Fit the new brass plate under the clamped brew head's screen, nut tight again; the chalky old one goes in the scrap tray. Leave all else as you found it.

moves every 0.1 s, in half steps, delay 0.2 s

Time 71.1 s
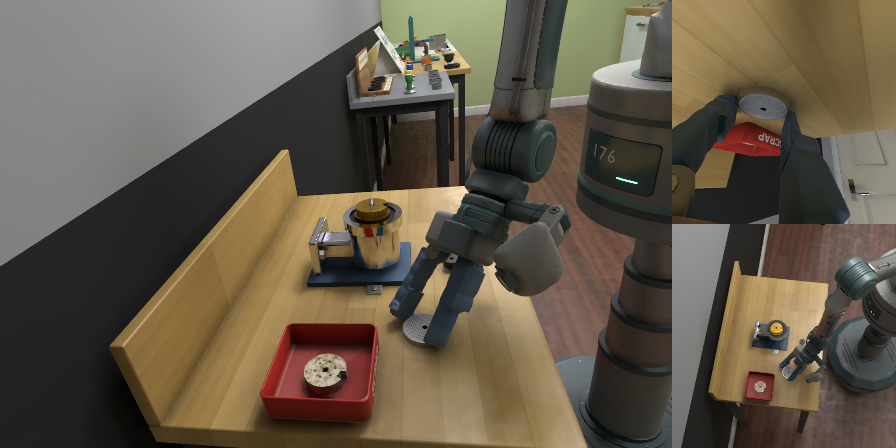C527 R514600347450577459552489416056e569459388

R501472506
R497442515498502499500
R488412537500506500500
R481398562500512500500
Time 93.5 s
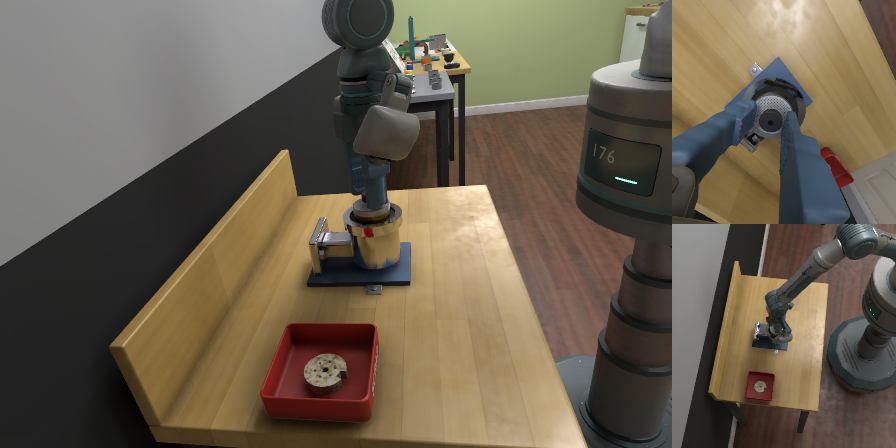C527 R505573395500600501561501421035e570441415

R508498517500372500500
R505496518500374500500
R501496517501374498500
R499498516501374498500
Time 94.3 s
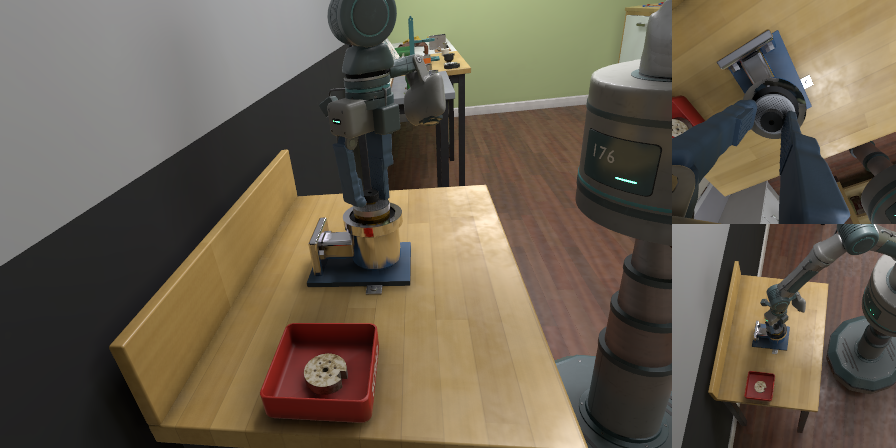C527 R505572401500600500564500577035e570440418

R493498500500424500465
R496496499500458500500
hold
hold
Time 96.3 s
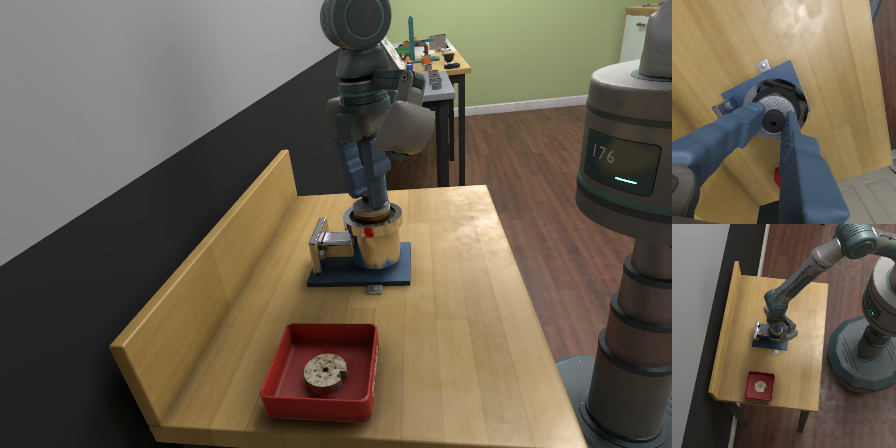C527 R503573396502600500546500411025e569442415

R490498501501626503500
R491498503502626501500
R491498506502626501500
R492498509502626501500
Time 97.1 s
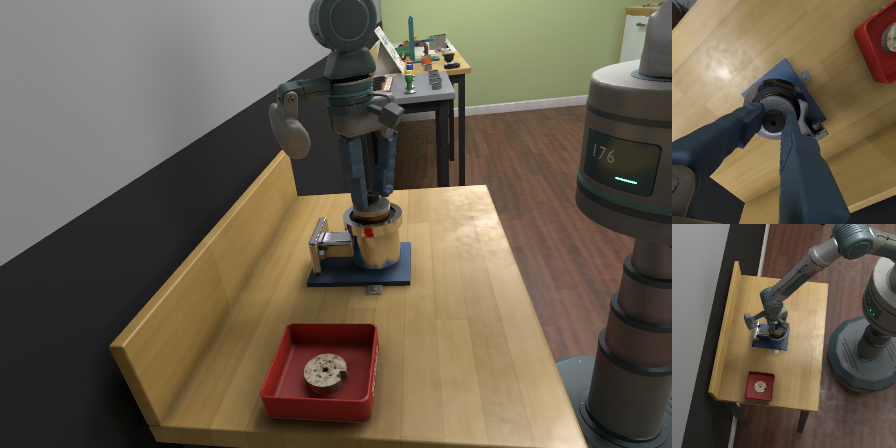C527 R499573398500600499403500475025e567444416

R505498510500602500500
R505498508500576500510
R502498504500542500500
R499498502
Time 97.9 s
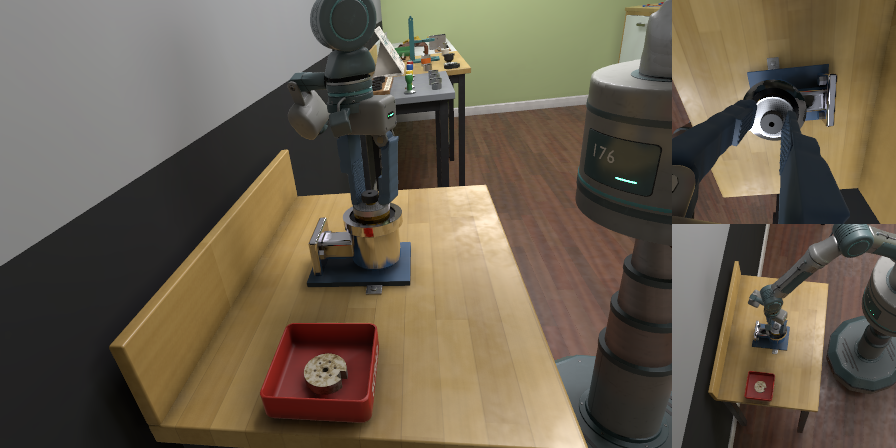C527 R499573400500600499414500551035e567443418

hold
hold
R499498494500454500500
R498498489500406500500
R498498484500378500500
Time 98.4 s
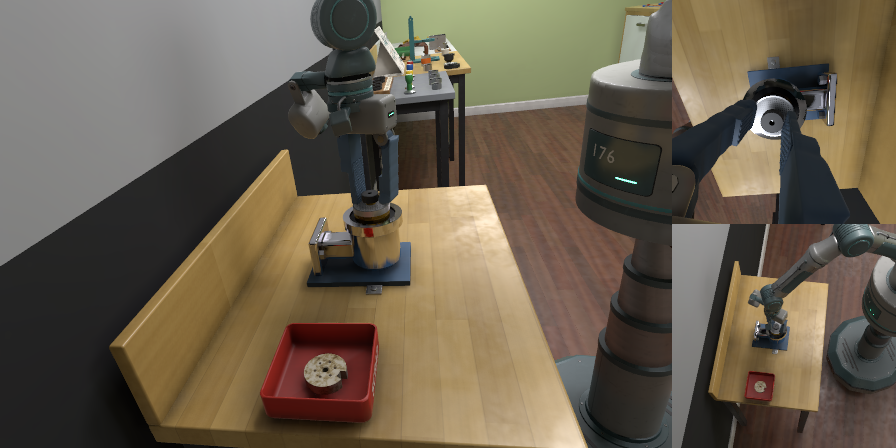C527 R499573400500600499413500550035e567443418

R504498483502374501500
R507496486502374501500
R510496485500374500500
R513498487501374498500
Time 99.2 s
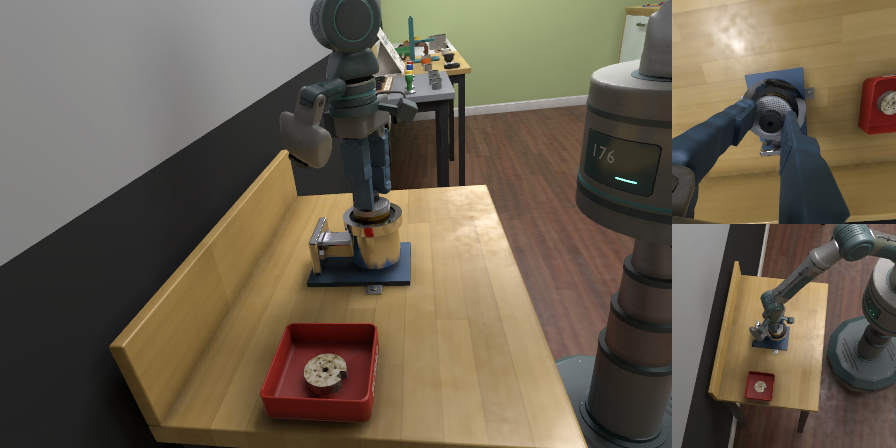C527 R501573395501600501465501406035e568443414

R517498504501374498500
R516498508501374498500
R515498510501374498500
R512496515500374500500
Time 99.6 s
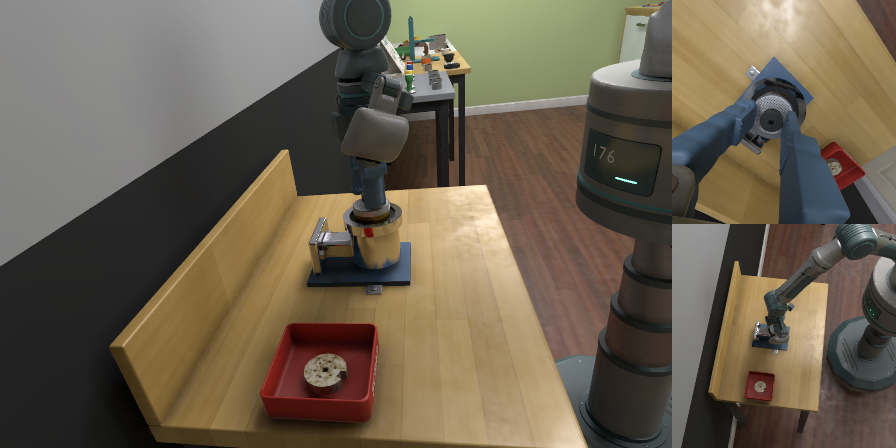C527 R504573395501600501551501414035e570442414

R510498518500374500500
R505496518500374500500
R502498518501372498500
R498498518501372498500
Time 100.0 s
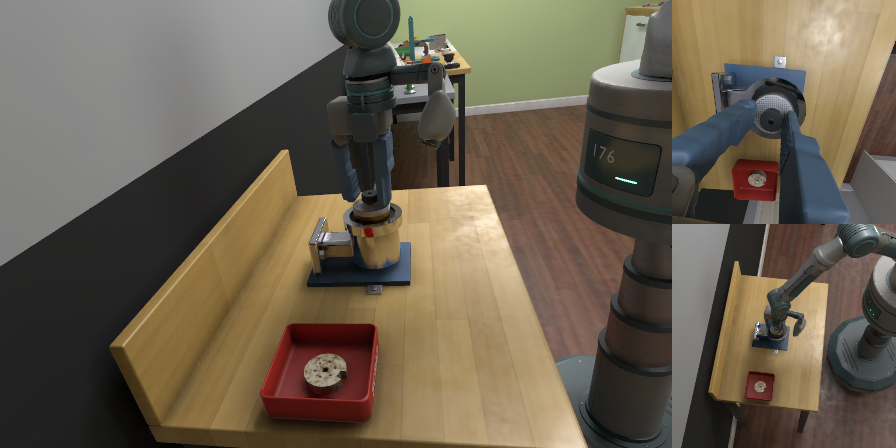C527 R506573398500600501599501486035e571440416

R495498516501374498500
R491498513500374500500
R489498510500378500500
R491498503502398501500
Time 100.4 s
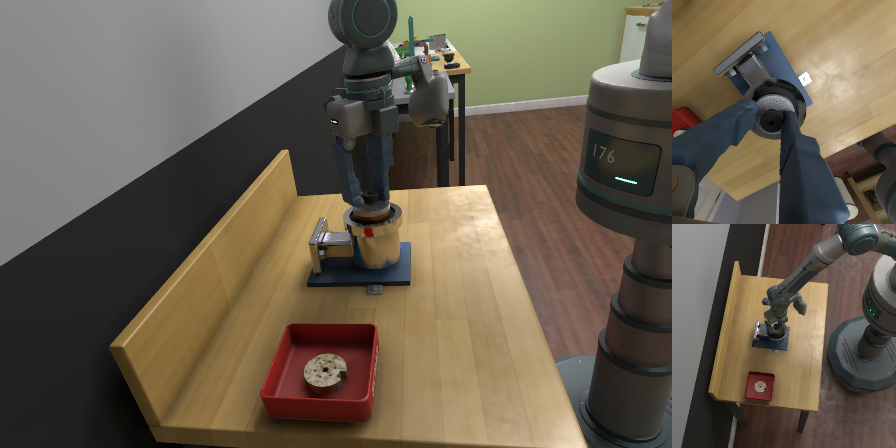C527 R505573401500600501573500569035e570440418

R491498499502424501465
R495496497500458500500
R498496499
hold
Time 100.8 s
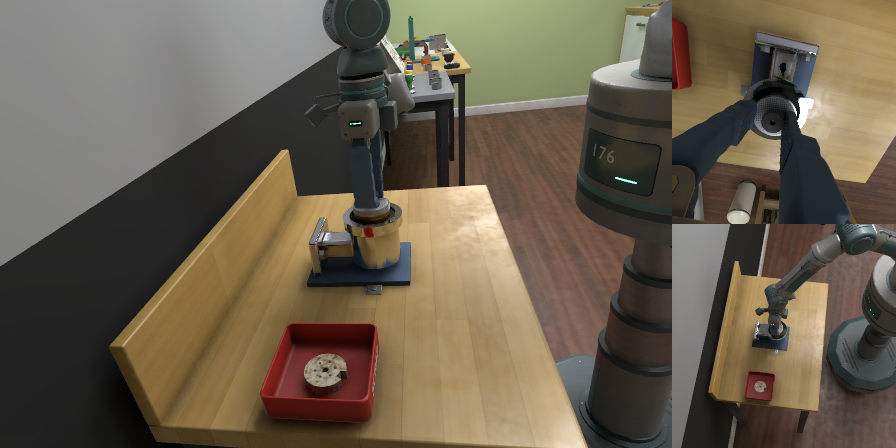C527 R503573402499600501515499599035e569441418

hold
hold
hold
hold
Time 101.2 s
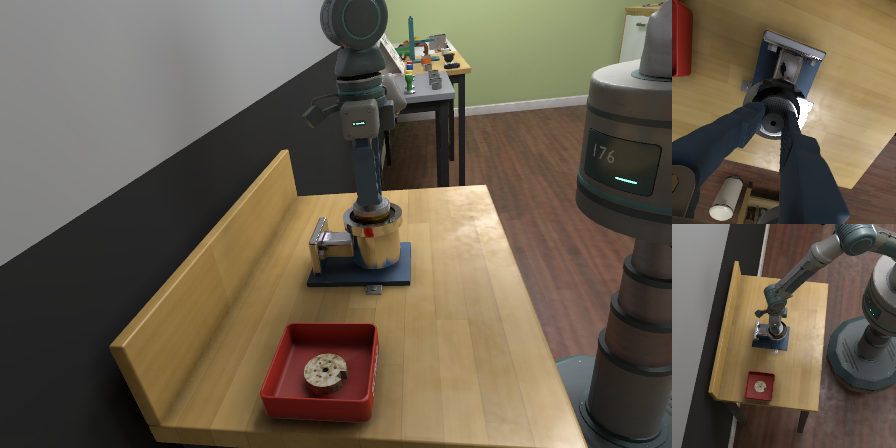C527 R503573402500600501513499599026e569441418

R507496497499548502500
R510496495499596502500
R513498492499622502500
R511498490499626502500
R510498488499626502500
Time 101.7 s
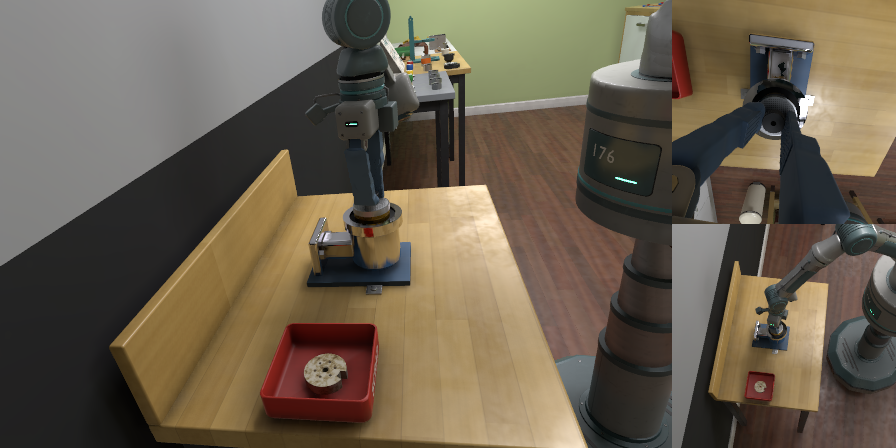C527 R504573401500600502553499585026e570441417

R506498487498626503500
R504498486498626503500
R502498487498626503500
R499498487498626503500
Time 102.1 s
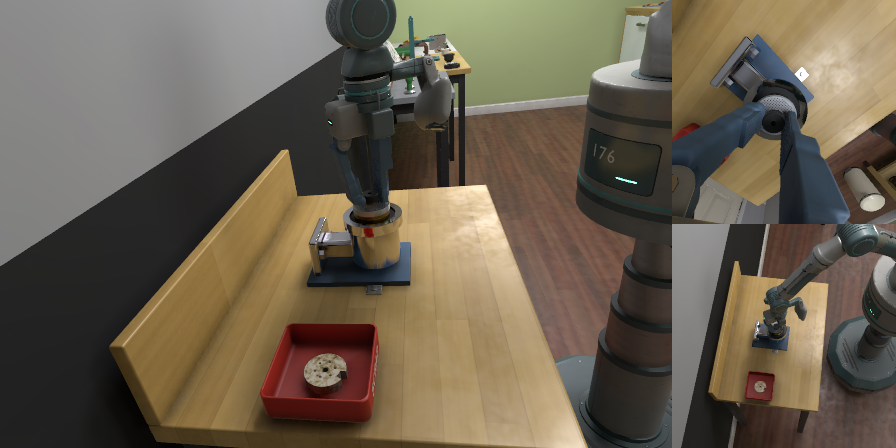C527 R505573399501600502599499513026e570441416

R496498488498626503500
R493498488499628504500
R491498492501628503500
R489498495501626503500
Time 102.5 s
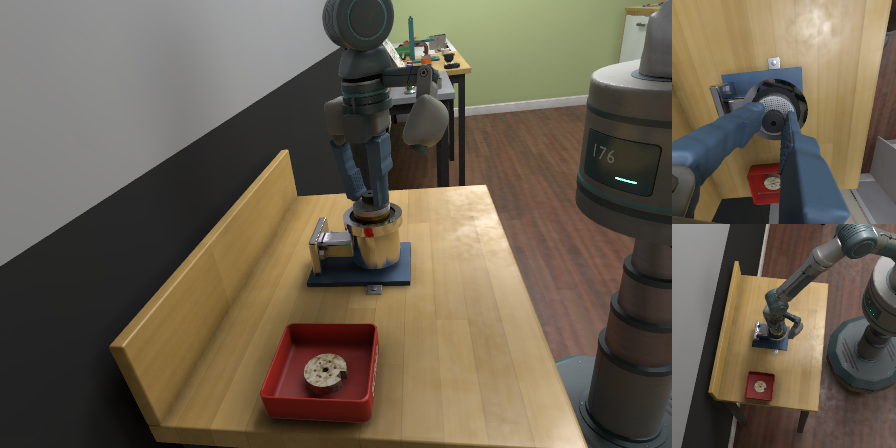C527 R504573396502600501572499431026e569442415

R489498498501626503500
R488498500501626503500
R488498504502626501500
R491498506502626501500
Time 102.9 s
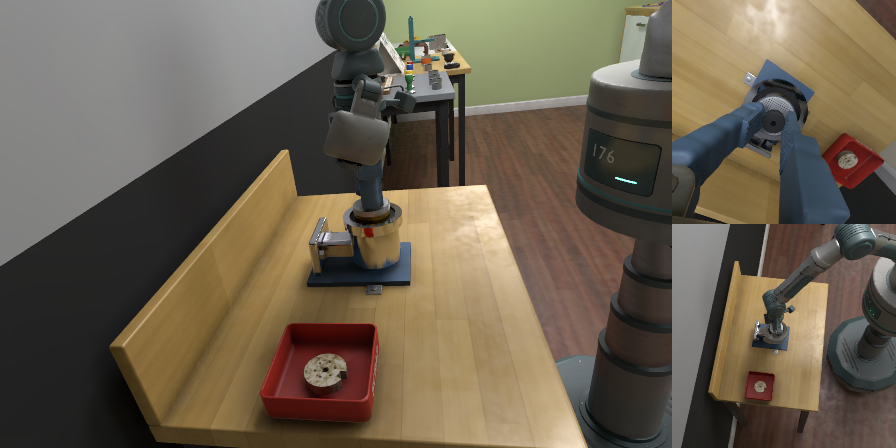C527 R502573395501600500490500400026e568443415

R492498509502628501500
R495498511502628501500
R497498512502626501500
R500498512502626501500
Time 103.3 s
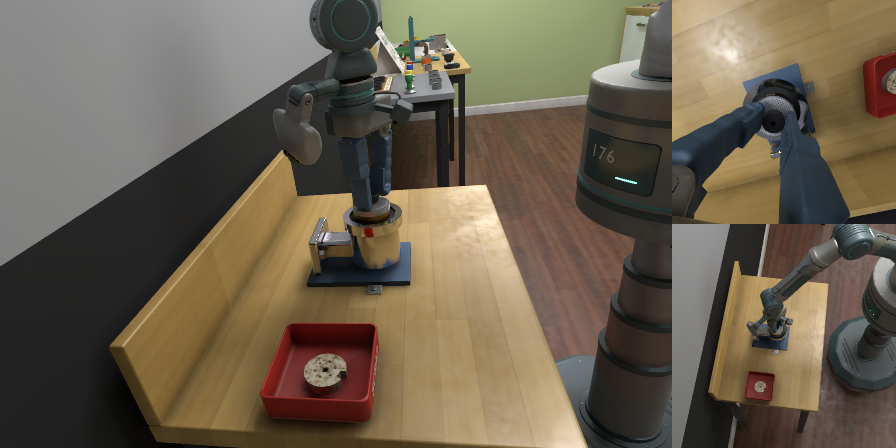C527 R499573397501600499416500446026e567444416

R504498512502622501500
R505498510502602501500
R505498508500576500510
R502498504500542500509
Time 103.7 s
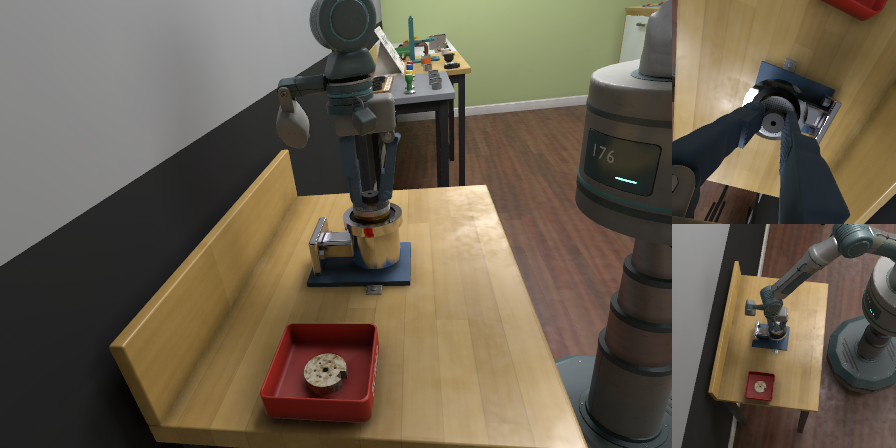C527 R499573400500600499404500529026e567443417

R501498503
hold
hold
R502496501
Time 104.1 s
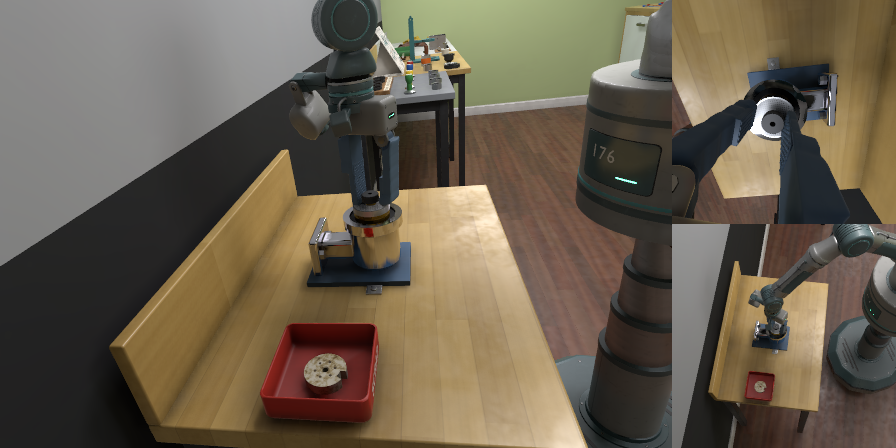C527 R499573400499600499415500552035e567443418

hold
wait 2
R499498494500454500500
R496498488501406498500
R498498484501378498500
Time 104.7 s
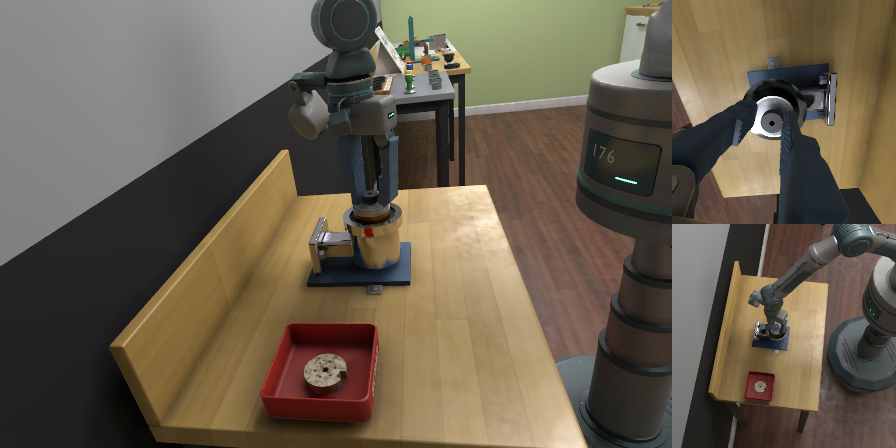C527 R499573400500600499410500543035e567443418

R503498485500374500500
R507498486499374502500
R510498485500374500500
R513498487500374500500
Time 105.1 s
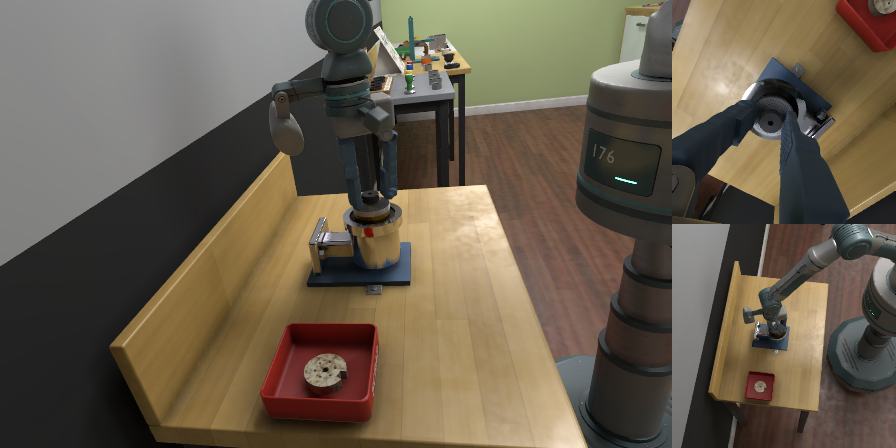C527 R499573397500600500409500458035e567444416

R515498491500374500500
R518496495500374500500
R518496498501372498500
R519496500501372498500
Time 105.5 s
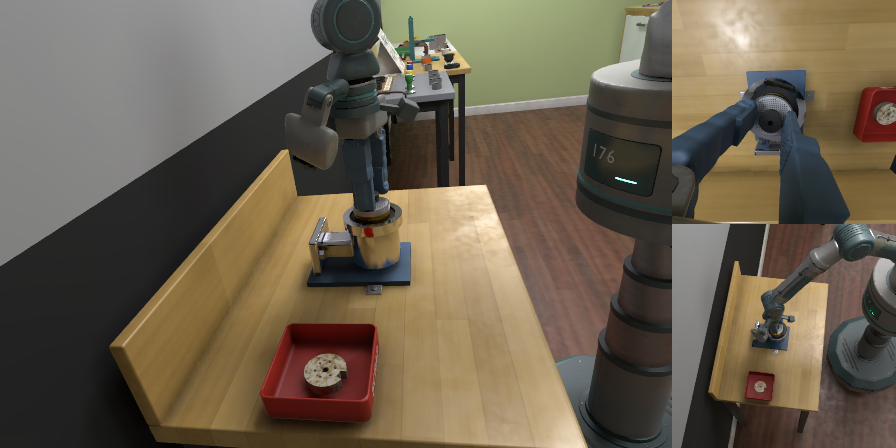C527 R501573395500600501475501403035e568443414

R517498504499374497500
R516498508498374499500
R516498513500374500500
R512496515500374500500
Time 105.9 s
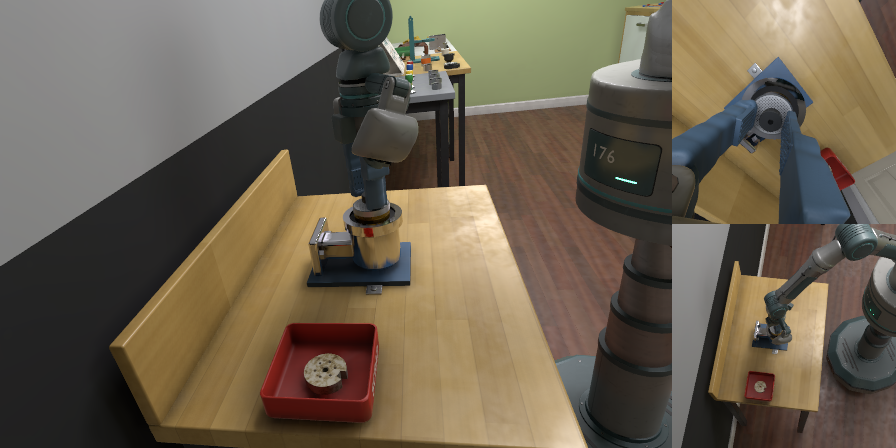C527 R504573395501600501561500420035e569442414

R509496515501374498500
R503498517501374498500
R502498518501374498500
R498498518500374500500
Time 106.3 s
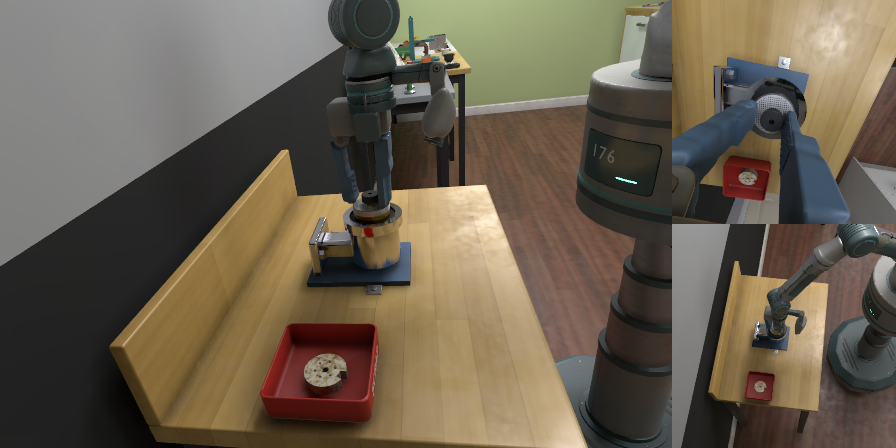C527 R506573398500600501600500497035e570440416

R495496516500372500500
R491498513500372500500
R489498510501378498500
R491498506502398501500
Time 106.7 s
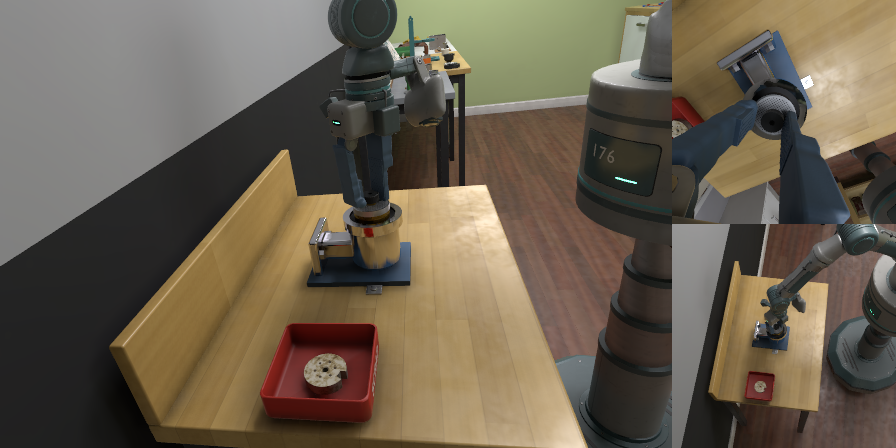C527 R504573401499600500564500577035e570440418

R493496500502424501466
R497496498500458500500
hold
hold
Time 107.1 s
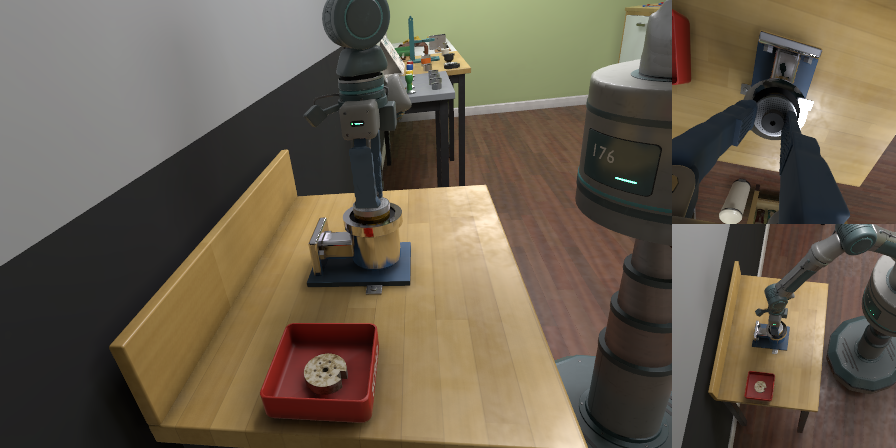C527 R503573402500600501513499599026e569441418

hold
hold
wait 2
R506498499499546502500
R509498497499590502500
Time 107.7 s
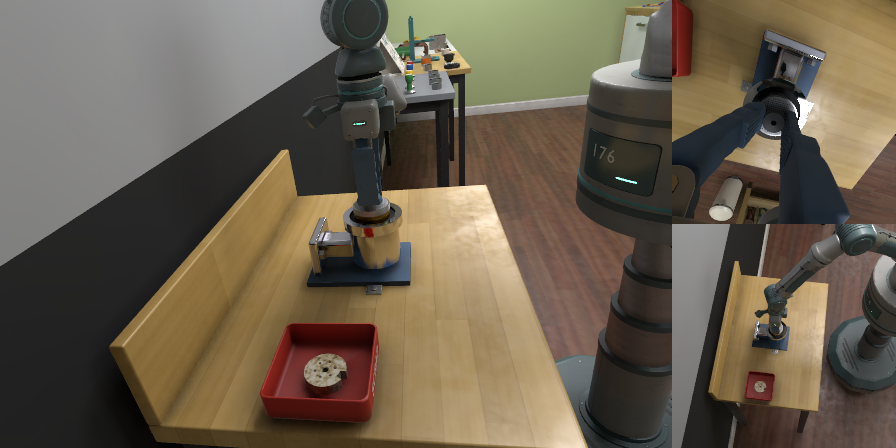C527 R503573402500600501513499599025e569441418

R512498493499616502500
R511498490499618502500
R509498489499620502500
R508498488499620502500
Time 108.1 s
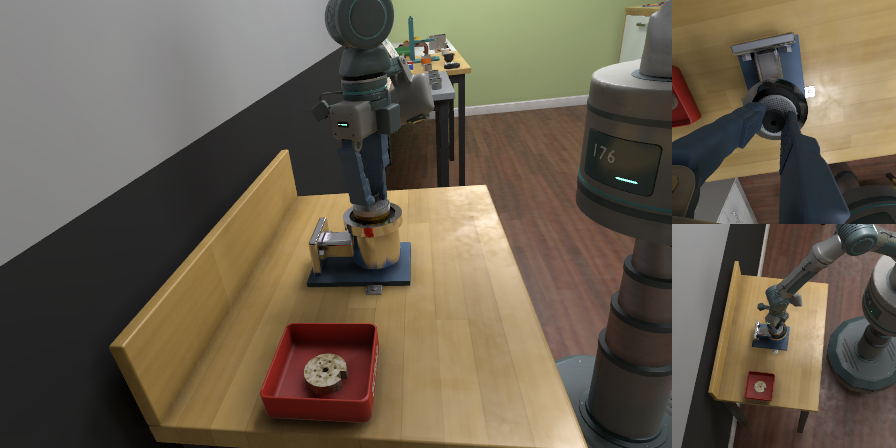C527 R505573401500600502574499567025e570441417

R504498486499620502500
R502498487499620502500
R499498487498618503500
R498498489498618503500
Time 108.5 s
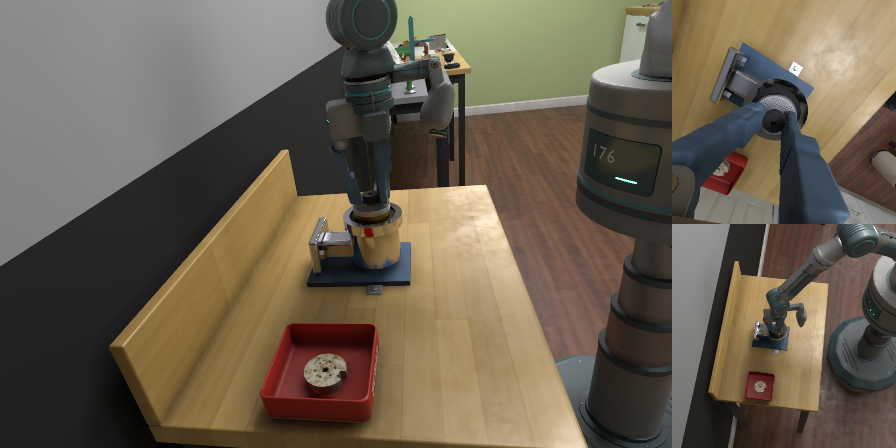C527 R505573398501600503599499488025e570441415

R495498490498620503500
R494498491499620504500
R490498493501618503500
R491498496501618503500
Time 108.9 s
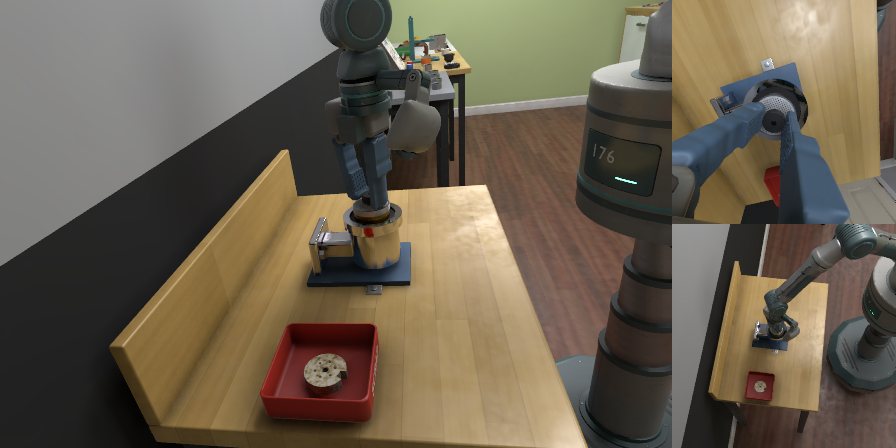C527 R504573396502600501557500418025e569442415

R489498498501620503500
R490498501501620503500
R491498503501618503500
R491500506502618501500
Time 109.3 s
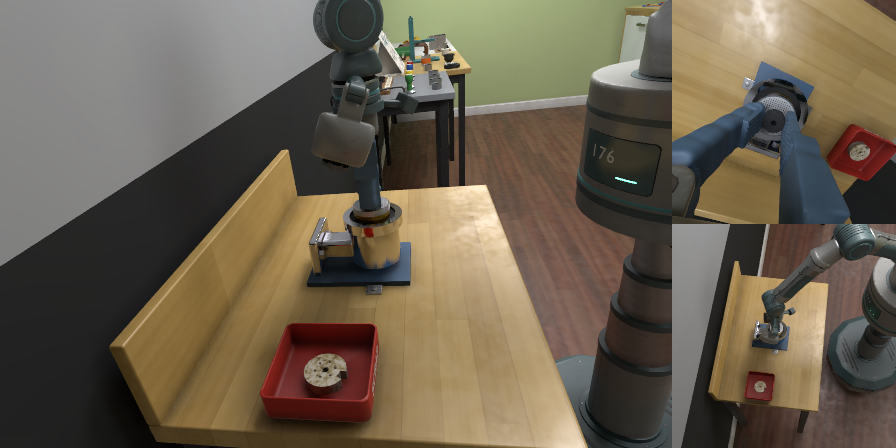C527 R501573395502600500477500403025e568444415

R493500507502620501500
R495500508502620501500
R496500509502618501500
R500498512502618501500
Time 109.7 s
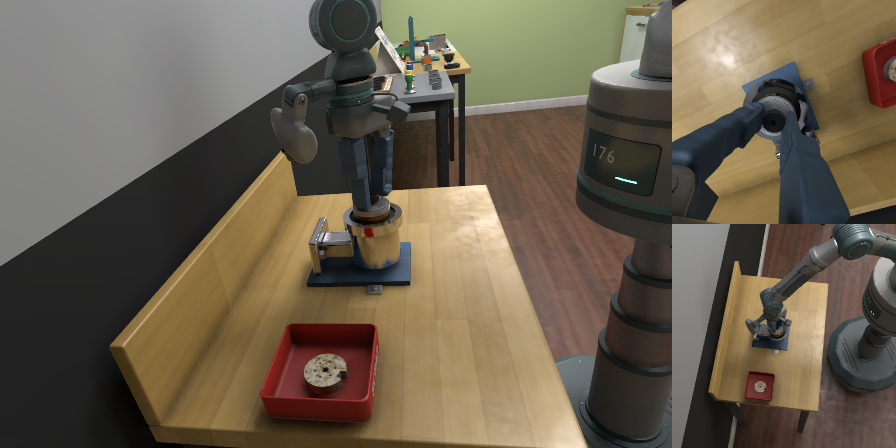C527 R499573397501600499412500452025e567444416

R502498511502620501500
R505498510502616501500
R505500508500596500500
R506498506500572500500
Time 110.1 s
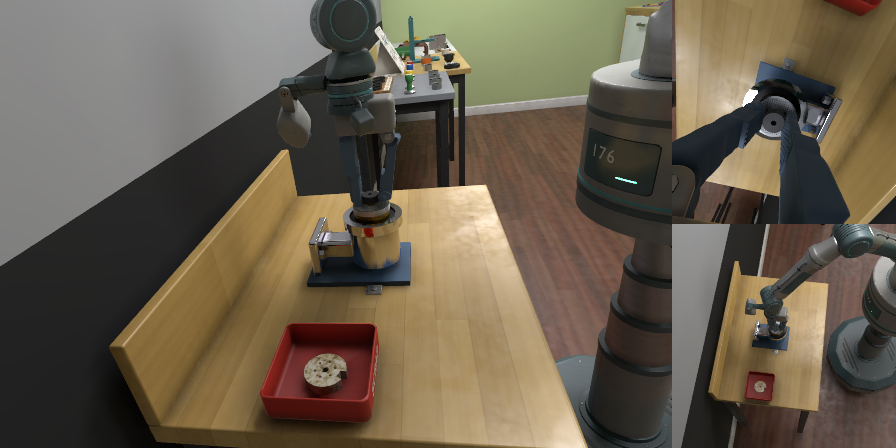C527 R499573400499600499405500533025e567443417

R505498503501542498500
hold
hold
hold
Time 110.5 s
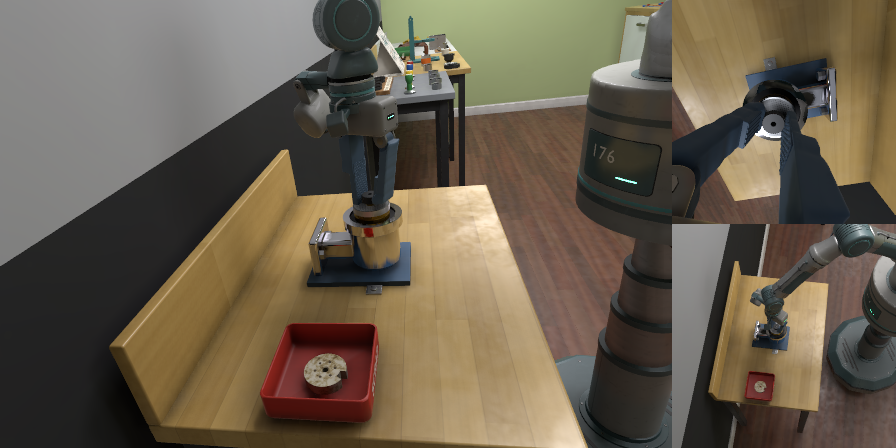C527 R500573400499600500421499561025e567443417

R502498501498504499520
hold
hold
R502498501500502500500
R503498499
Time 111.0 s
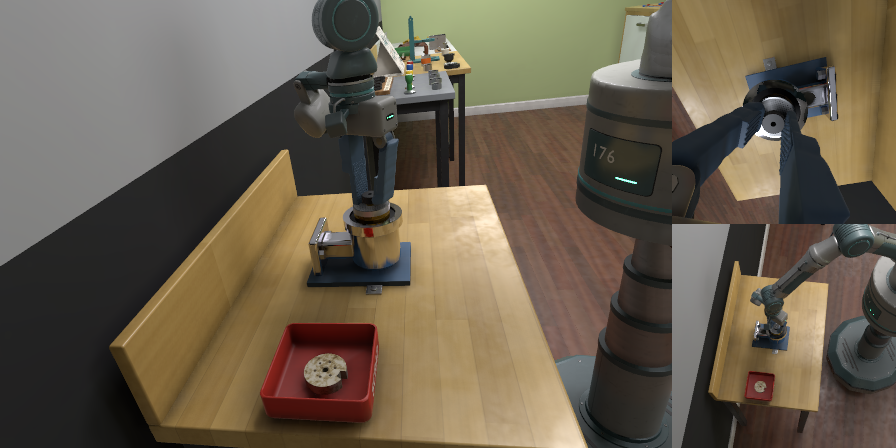C527 R499573400500600500421500562044e567443418

hold
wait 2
R502478501
R501458503
R513444506
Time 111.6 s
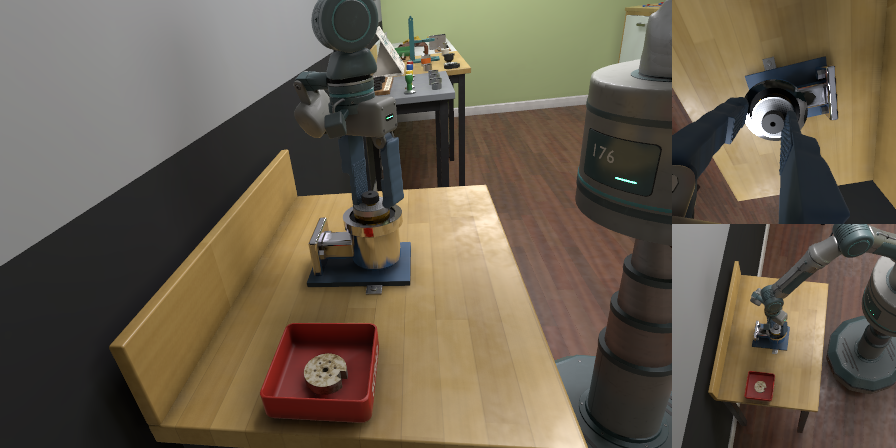C527 R499573401500600500422500562045e568443418

R532444509500500500510
R553436513
R570432517500500500515
R576434519
